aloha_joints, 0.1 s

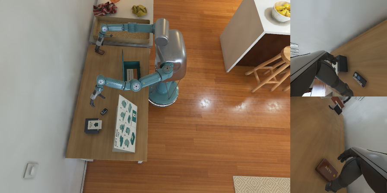R joints 88 22 -51 43 77 -67 -54, 738 -214 66, 17 -9 -98, 49 87 1, 82, tips 15 -2 124, 21 95 126, 4 96 125. L joints 95 25 -42 43 13 -94 27, 705 442 162, -23 26 -94, -81 -59 4, 96, tips 15 9 124, 21 -102 125, 4 -103 126. Torso joints 179. Base. Camera 428 1019 1544, -8 -40 -91, -100 6 6
[1.658, 0.438, -0.728, 0.758, 0.234, -1.633, 0.474, 1.00, 0.015, 0.009, 0.124, 0.021, -0.102, 0.125, 0.004, -0.103, 0.126, 1.531, 0.383, -0.883, 0.751, 1.347, -1.172, -0.951, 0.86, 0.015, -0.002, 0.124, 0.021, 0.095, 0.126, 0.004, 0.096, 0.125, 0.179, 0.000, 0.000, 0.000]

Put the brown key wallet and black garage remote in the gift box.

[1.553, 0.457, -0.747, 0.746, 0.152, -1.612, 0.626, 1.00, 0.015, 0.009, 0.125, 0.021, -0.102, 0.126, 0.004, -0.103, 0.125, 1.524, 0.328, -0.871, 0.619, 1.355, -1.125, -1.062, 0.85, 0.015, -0.002, 0.124, 0.022, 0.095, 0.126, 0.004, 0.096, 0.125, 0.179, 0.000, 0.000, 0.000]
